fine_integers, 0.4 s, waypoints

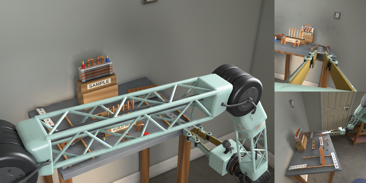R 371 -790 803, 99 11 0, 11 -99 3, 31. Base. Camera -597 18 1795, 74 -41 -53, -49 -87 -1
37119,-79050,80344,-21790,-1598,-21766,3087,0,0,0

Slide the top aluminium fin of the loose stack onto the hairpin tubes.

37183,-79011,81776,-23131,-7127,-23815,2189,-15,0,-1
